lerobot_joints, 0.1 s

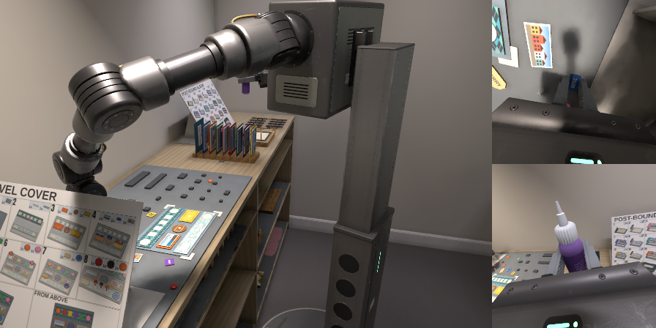R joints 43 72 -71 124 12 -13 -115, 555 -279 1215, 81 57 -14, 57 -82 0, 32. L joints 59 71 -104 83 -45 -4 123, 358 592 880, 0 0 -100, -37 93 0, 19. Torso joints 930. Base. Camera -383 982 1467, 54 -75 -38, -81 -59 0
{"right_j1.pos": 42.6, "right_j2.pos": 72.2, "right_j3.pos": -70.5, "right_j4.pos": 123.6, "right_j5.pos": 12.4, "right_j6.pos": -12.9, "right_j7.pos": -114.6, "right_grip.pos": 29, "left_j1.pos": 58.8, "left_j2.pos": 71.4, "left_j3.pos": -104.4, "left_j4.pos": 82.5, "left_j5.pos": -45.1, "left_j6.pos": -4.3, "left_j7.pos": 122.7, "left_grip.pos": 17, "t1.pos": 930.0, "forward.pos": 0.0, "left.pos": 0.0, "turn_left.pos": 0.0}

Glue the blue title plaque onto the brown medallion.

{"right_j1.pos": 42.4, "right_j2.pos": 72.4, "right_j3.pos": -70.6, "right_j4.pos": 123.7, "right_j5.pos": 12.6, "right_j6.pos": -12.8, "right_j7.pos": -114.6, "right_grip.pos": 0, "left_j1.pos": 63.0, "left_j2.pos": 75.4, "left_j3.pos": -102.3, "left_j4.pos": 90.9, "left_j5.pos": -51.5, "left_j6.pos": -7.2, "left_j7.pos": 123.7, "left_grip.pos": 15, "t1.pos": 930.1, "forward.pos": 0.0, "left.pos": 0.0, "turn_left.pos": 0.0}
